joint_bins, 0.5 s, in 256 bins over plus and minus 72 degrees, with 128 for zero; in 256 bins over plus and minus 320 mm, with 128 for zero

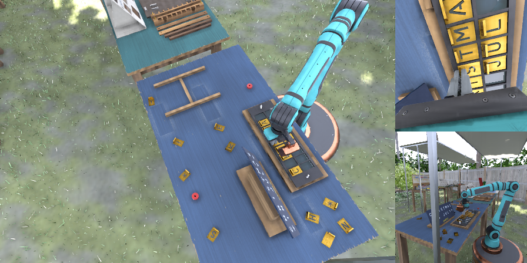R joints -16 -22 126 0 76 -58, 409 102 897, 0 0 -100, -96 26 0, 3. Base. Camera 905 352 1918, -22 -44 -87, -80 60 -10

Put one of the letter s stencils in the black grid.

128 128 128 128 128 128 57 128 128 128
